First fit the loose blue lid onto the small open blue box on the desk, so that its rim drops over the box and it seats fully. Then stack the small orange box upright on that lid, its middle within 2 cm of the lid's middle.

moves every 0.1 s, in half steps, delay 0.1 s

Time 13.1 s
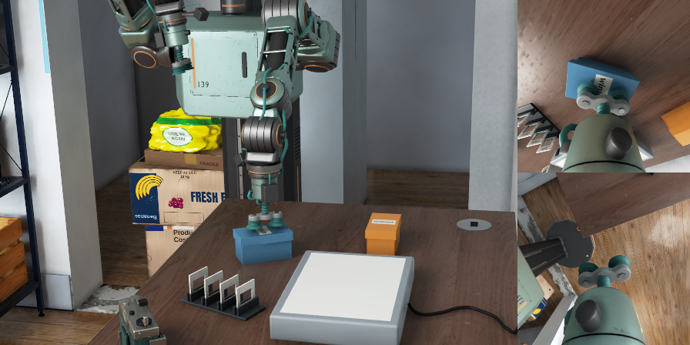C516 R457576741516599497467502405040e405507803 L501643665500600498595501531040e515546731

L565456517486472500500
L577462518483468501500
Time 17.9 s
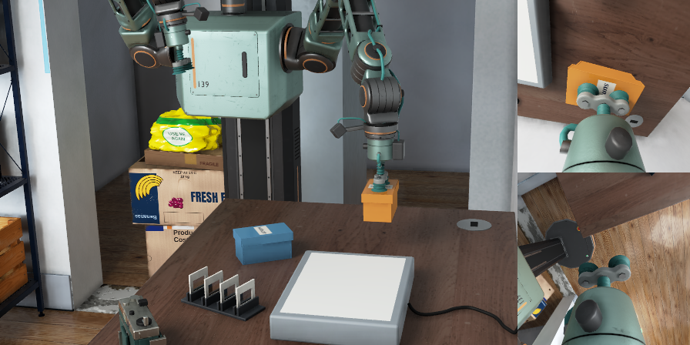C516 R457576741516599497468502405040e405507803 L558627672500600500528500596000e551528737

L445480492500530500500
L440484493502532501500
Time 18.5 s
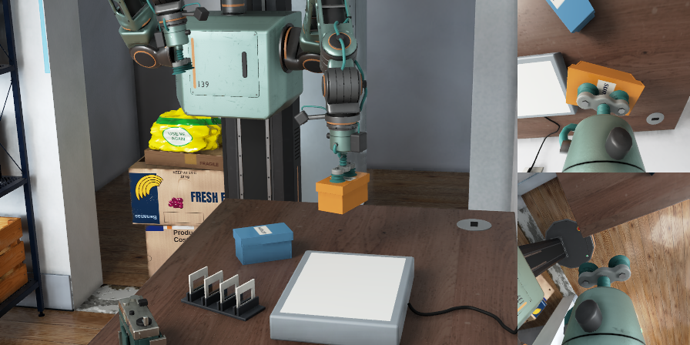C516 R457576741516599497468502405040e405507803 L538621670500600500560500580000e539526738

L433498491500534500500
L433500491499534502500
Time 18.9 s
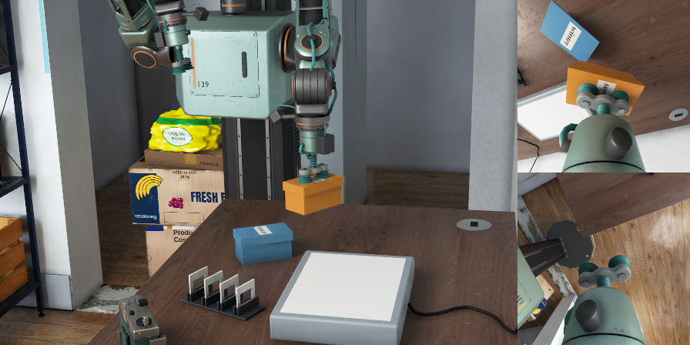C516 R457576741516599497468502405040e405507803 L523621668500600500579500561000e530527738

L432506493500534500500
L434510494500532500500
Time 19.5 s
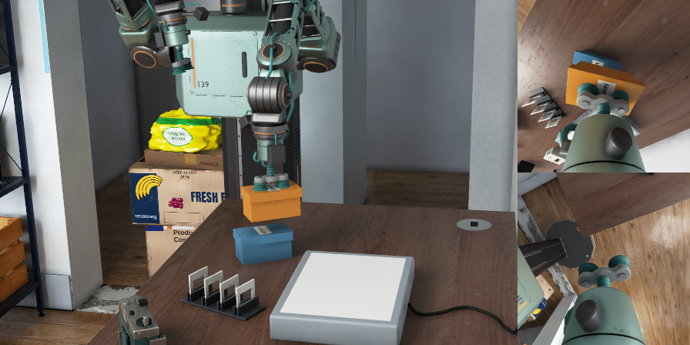C516 R457576741516599497467502405040e405507803 L502625666500600501596500529000e518534736

L482530498500502500500
L494526498
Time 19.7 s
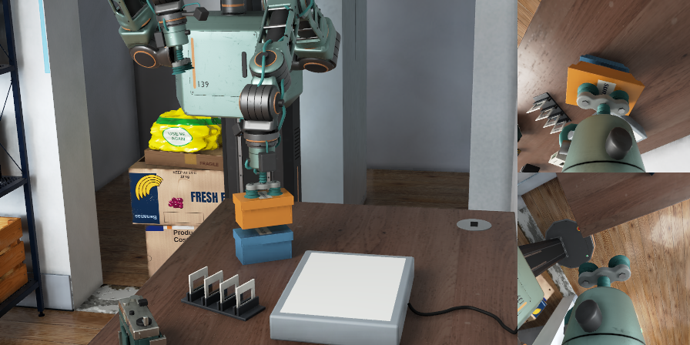C516 R457576741516599497468502405040e405507803 L499629666500600500596500527000e515538734

L500518500
L500510500
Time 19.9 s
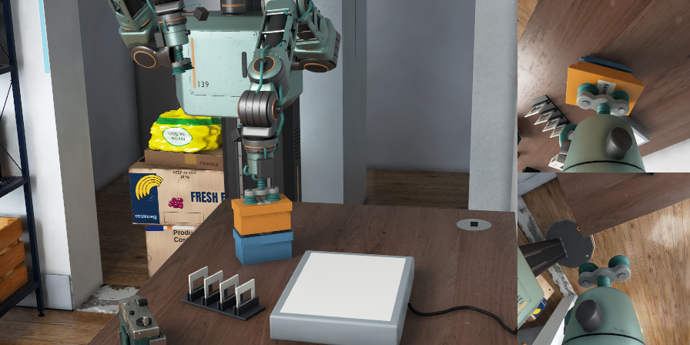C516 R457576741516599497468502405040e405507803 L499631665500600500596500527000e515539734

hold
hold
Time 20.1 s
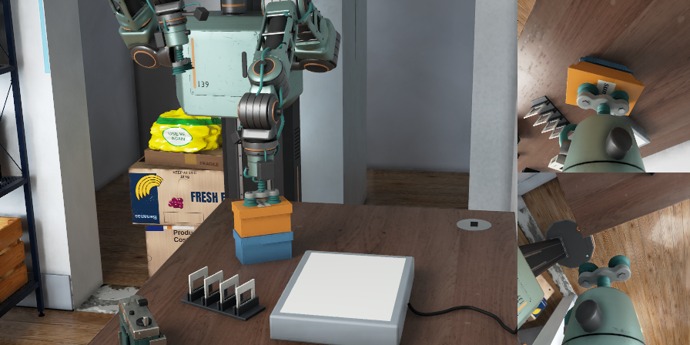C516 R457576741516599497468502405040e405507803 L499632665500600500596500527000e515540734

L502500501
hold
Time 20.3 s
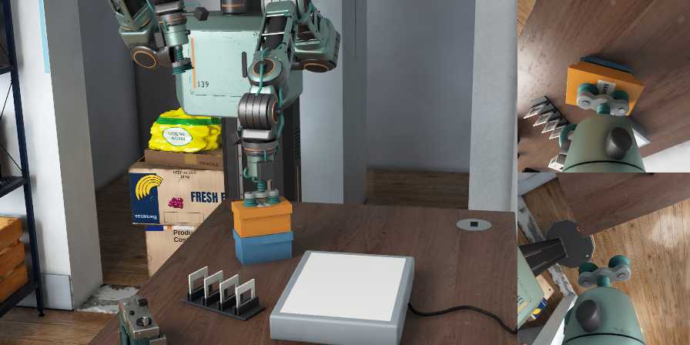C516 R457576741516599497468502405040e405507803 L499632666500600500596500527000e515540734

hold
L500500500
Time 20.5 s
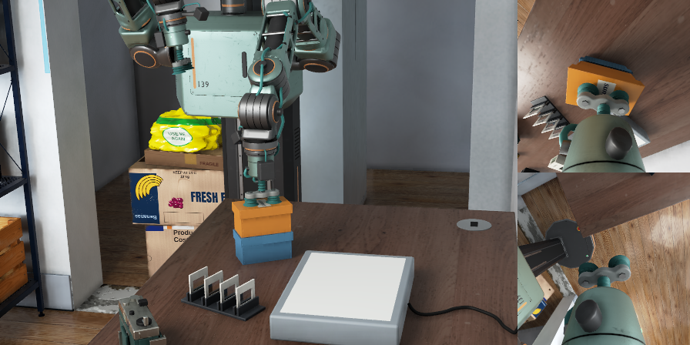C516 R457576741516599497467502405040e405507803 L499632666500600500596500527000e515540734

hold
L500502500
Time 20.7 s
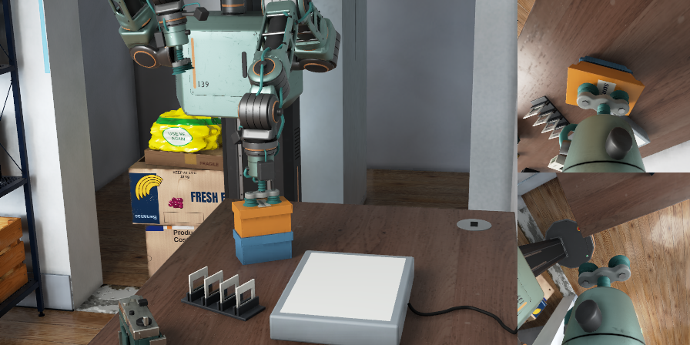C516 R457576741516599497468502405040e405507803 L499632666500600500596500527000e515540734

L500502500500500500530
hold
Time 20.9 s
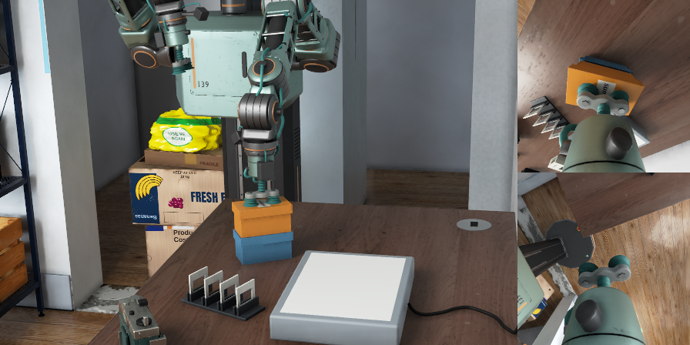C516 R457576741516599497468502405040e405507803 L499632666500600500596500527000e515540734

hold
hold
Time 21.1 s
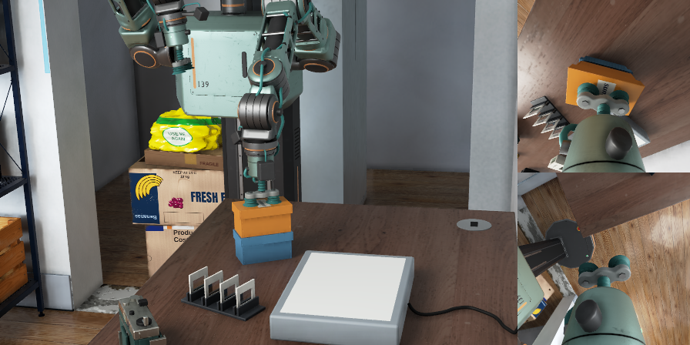C516 R457576741516599497468502405040e405507803 L499632666500600500596500527040e515540734

L500498500
L500484500
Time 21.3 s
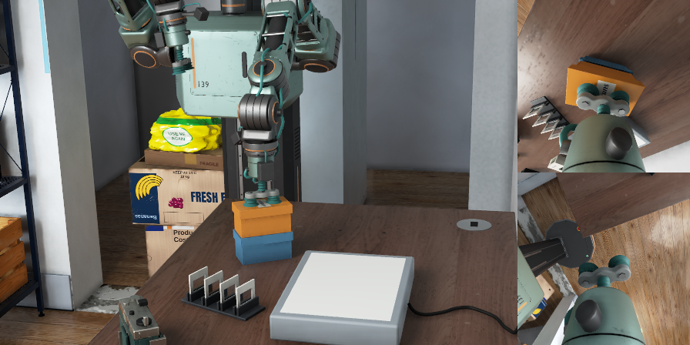C516 R457576741516599497468502405040e405507803 L499632666500600500596500527040e515540734

L501470503497500501500
L503452507489500502500
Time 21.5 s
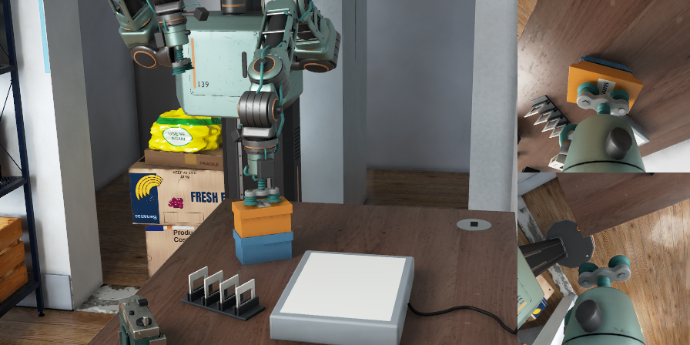C516 R457576741516599497468502405040e405507803 L499630666500600500596500527040e515539734

L502438511482500505500
L504432522477500506500e496422553
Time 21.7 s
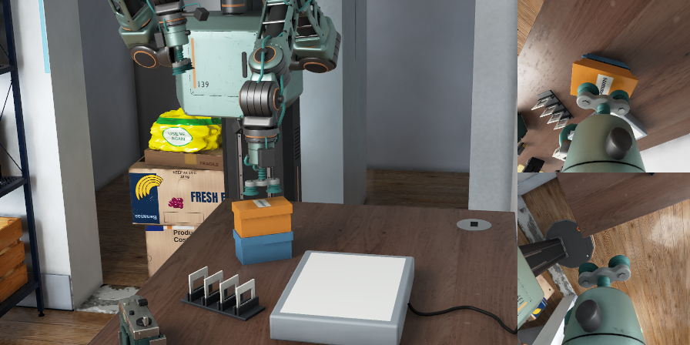C516 R457576741516599497468502405040e405507803 L499625666498600495596503527040e515534737

L509430530471500507500e495416564
L513434542470500509500e500414572
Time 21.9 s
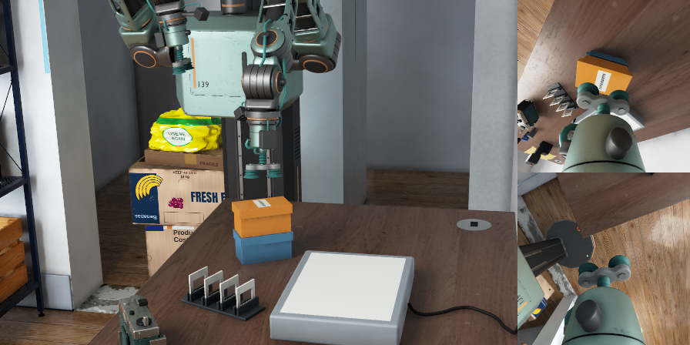C516 R457576741516599497468502405040e405507803 L500617669496599485596508527040e515525742

L516444552471500507500e505422575
L515458553474500507500e505436568
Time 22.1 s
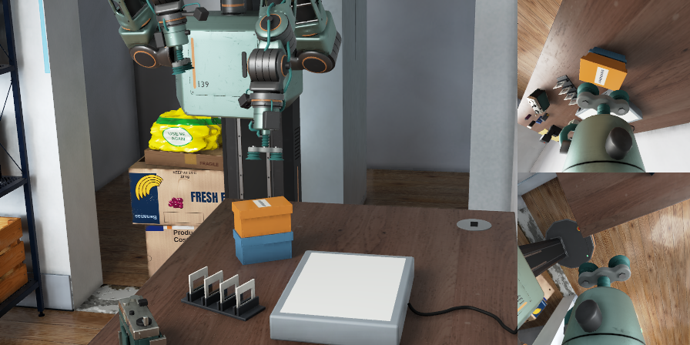C516 R457576741516599497468502405040e405507803 L501610674492596473596515525040e515516750

L514470551478500507500
L511480541485500504500
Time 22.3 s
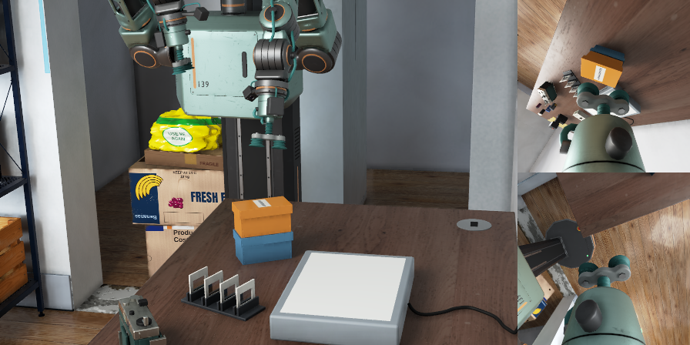C516 R457576741516599497468502405040e405507803 L503606680490593464595520524040e516508758

L507490529489500502500
L503496514
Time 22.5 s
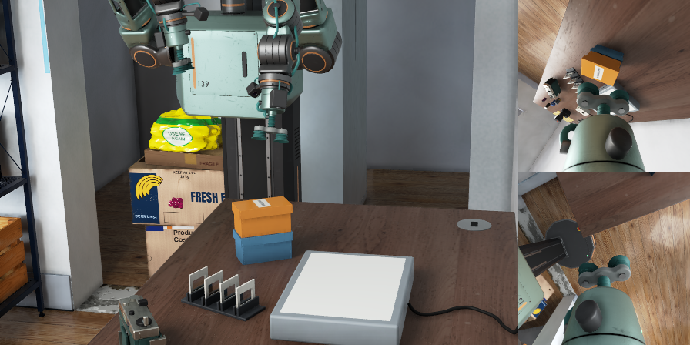C516 R457576741516599497468502405040e405507803 L504604685489590458595522522040e516504763

hold
hold
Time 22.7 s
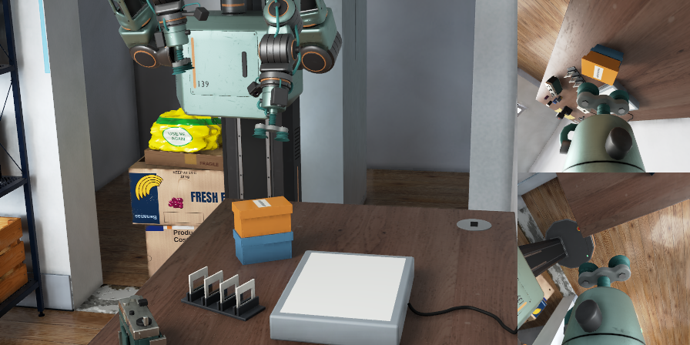C516 R457576741516599497468502405040e405507803 L504604686488590457595523522040e516503765

hold
hold
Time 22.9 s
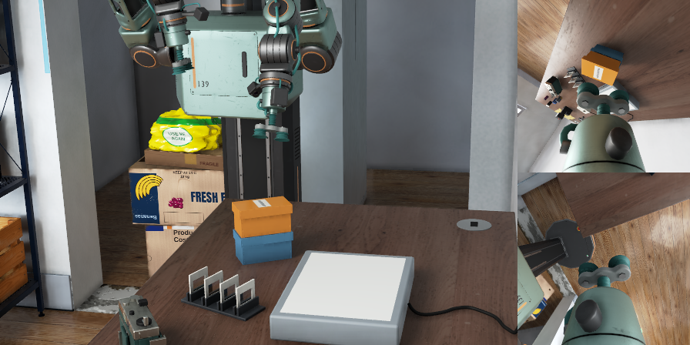C516 R457576741516599497468502405040e405507803 L504604686488590457595523522040e516503765

hold
hold
